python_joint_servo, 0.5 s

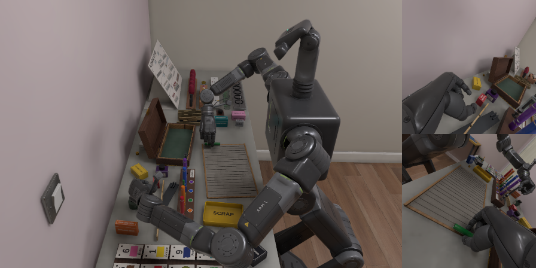R joints 59 86 -89 106 122 -57 -90, 272 -359 20, -7 0 -100, -3 100 0, 6, tips 15 32 125, 16 61 125, 6 44 74, -10 40 66, -22 39 59. L joints 51 39 -63 83 118 -36 -3, 507 39 103, -30 -78 -56, -90 42 -10, 11, tips 16 -28 124, 15 -65 125, 7 -43 74, -10 -40 66, -21 -39 59. Torso joints 311. Base. Camera 310 999 980, 1 -83 -56, -100 -2 2
right.servo_j([1.025, 1.496, -1.552, 1.851, 2.122, -0.994, -1.578])
right.gripper.move(0.006)
right.move_thumb(0.015, 0.032, 0.125)
right.move_index(0.016, 0.061, 0.125)
right.move_middle(0.006, 0.044, 0.074)
right.move_ring(-0.010, 0.040, 0.066)
right.move_little(-0.022, 0.039, 0.059)
left.servo_j([0.892, 0.674, -1.107, 1.444, 2.055, -0.627, -0.048])
left.gripper.move(0.011)
left.move_thumb(0.016, -0.028, 0.124)
left.move_index(0.015, -0.065, 0.125)
left.move_middle(0.007, -0.043, 0.074)
left.move_ring(-0.010, -0.040, 0.066)
left.move_little(-0.021, -0.039, 0.059)
torso.move(0.311)
base.move(0.000, 0.000, 0.000)

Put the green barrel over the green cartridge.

right.servo_j([1.025, 1.497, -1.552, 1.851, 2.121, -0.994, -1.578])
right.gripper.move(0.000)
right.move_thumb(0.015, 0.039, 0.125)
right.move_index(0.016, 0.058, 0.126)
right.move_middle(0.006, 0.043, 0.074)
right.move_little(-0.021, 0.039, 0.059)
left.gripper.move(0.012)
left.move_thumb(0.016, -0.027, 0.124)
left.move_middle(0.007, -0.043, 0.073)
left.move_little(-0.021, -0.039, 0.058)
